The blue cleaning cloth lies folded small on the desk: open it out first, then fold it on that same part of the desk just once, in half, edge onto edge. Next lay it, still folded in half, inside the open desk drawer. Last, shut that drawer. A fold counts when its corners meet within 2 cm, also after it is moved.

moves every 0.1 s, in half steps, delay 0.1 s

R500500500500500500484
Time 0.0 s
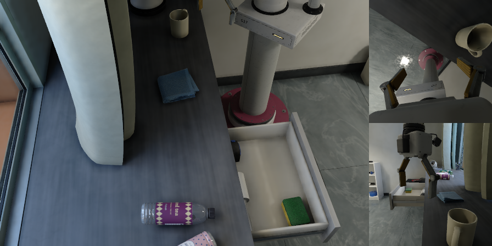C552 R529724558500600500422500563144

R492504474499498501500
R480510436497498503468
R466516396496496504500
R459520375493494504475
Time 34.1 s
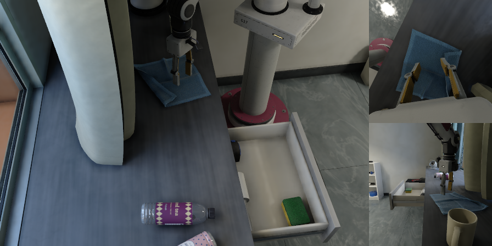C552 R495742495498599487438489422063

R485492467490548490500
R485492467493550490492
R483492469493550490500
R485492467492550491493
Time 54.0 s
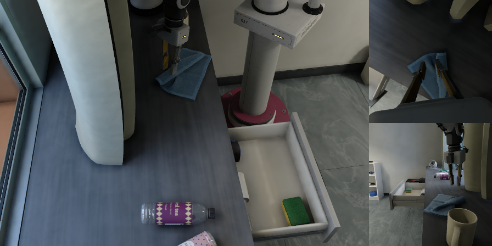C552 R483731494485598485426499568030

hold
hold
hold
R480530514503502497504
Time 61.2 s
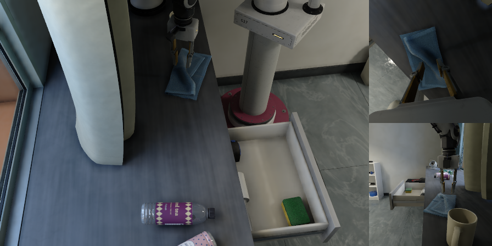C552 R494739510495600495404497529043

R497580517509496492500
R501558507506498494511
R508534500
R514516497500500500512
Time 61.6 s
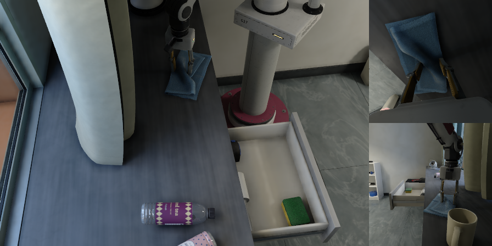C552 R494751514501600500403501526054

R518508496
R516508496
R511506497
R507506499501500499500
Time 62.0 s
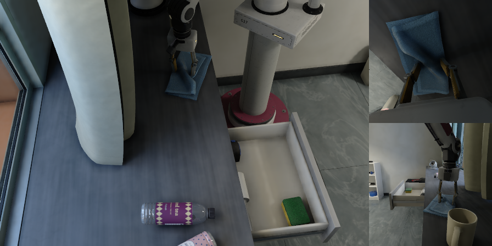C552 R496752513500600500404500526066

R506506500
hold
hold
R510472507500498497496
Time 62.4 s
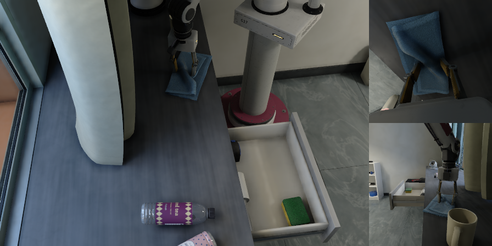C552 R496752513500600500403500526066

R521440519501494499490
R542428540500484500490
R564438560500474500472
R578456575500466500500
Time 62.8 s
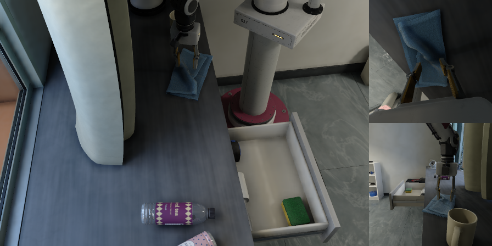C552 R499745515500600500403500524057

R582468579500464500485
R573474572500468500500
R559482557501476499500
R538488536501484499500
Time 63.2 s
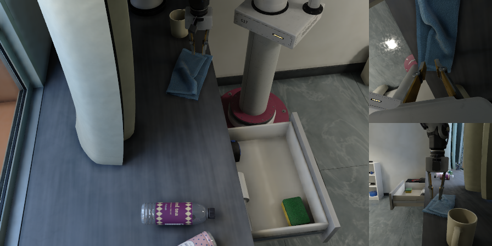C552 R512739528499600499400499504028

hold
hold
hold
hold
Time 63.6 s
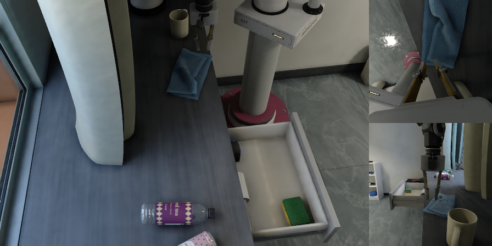C552 R516738531500600500400500499028

hold
R504510501500488500500
R506520503500474500500
R508530503500462500500
R507534502500458500497
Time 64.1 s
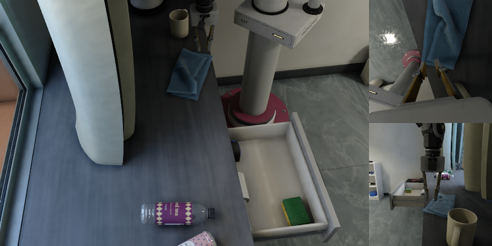C552 R516739531500600500400500491028

R507542502500462500500
R507548502500470500500
R504554501500482500500
R503552500
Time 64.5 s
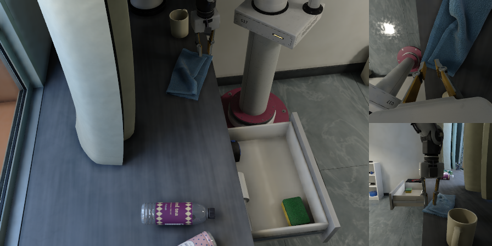C552 R517746532500600500404500472028

R501538501
hold
R500508500
hold
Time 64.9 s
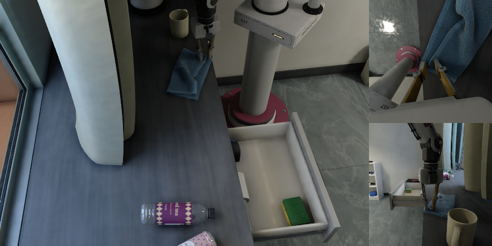C552 R518751532500600500405500470025

hold
R500502500
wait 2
R499502499500500500494
R497500500500500500490
R496502499500500500490
R494502497500500500490
R493502498
R493500498501500499493
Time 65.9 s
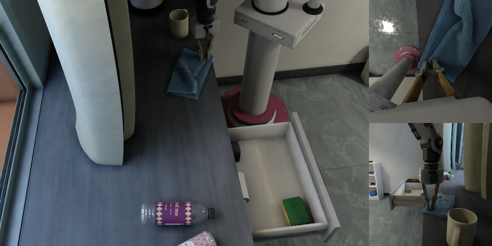C552 R517752531499600500405499470015

R493498498501500499493
R496494499501500499495
R499476499500500500500
R500460500
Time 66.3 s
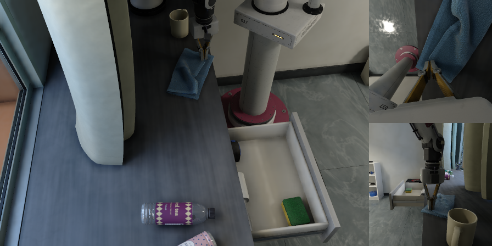C552 R516751531500600501405500470003

R500460500
R500474500
hold
hold
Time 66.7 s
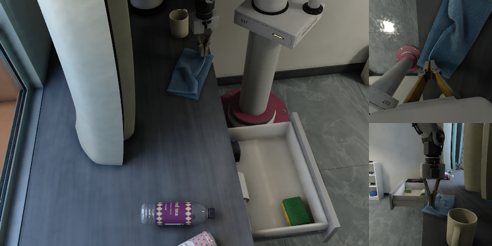C552 R516746531500600500405500470003

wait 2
R506476509494494511500
R513454516488490525500
R521448521485484537500
R527462522484484541500
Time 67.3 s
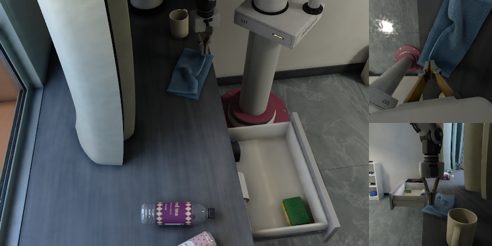C552 R517743532496600498405495468003

R525490517488484537500
R525508512490488532500
R523520506493488527500
R523532503
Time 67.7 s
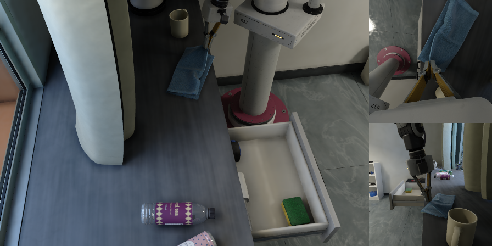C552 R520739535476596490412474461002

R523548500501494504500
R518548499
R511534500504498496500
hold
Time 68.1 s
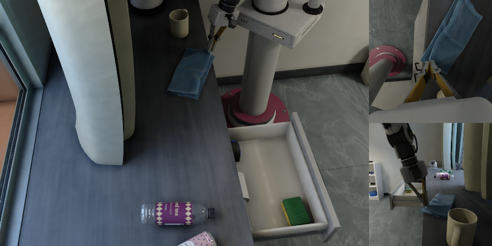C552 R524745535470595488415468458002

R501506501
R500502500
hold
R500502500
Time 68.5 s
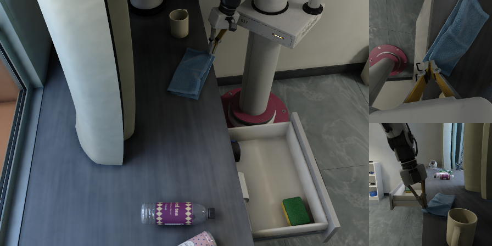C552 R524748535471595489415469458002

R503508500503500497500
R504516501504500496518
hold
R501506501503500497523
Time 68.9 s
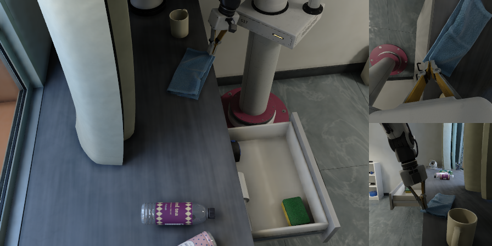C552 R525749535473596490414471457002

R500494500
R499480499
R499450493500504500500
R497428483499510499500
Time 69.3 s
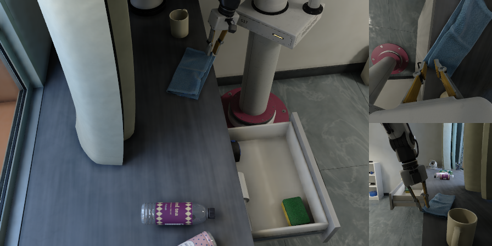C552 R525748536473596491414472457026

R493432470497524491500
R485452459497534486500
R478476449496544482500
R474488442496546482500
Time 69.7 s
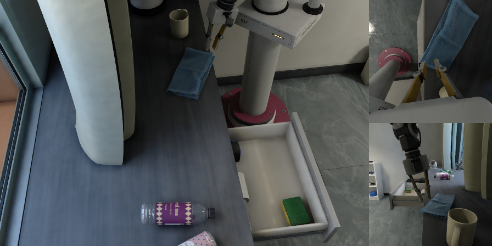C552 R523738531476597493408475468026

R471494439496548482500
R470494437495548483500
R470494437495548483500
R470496437495548483500
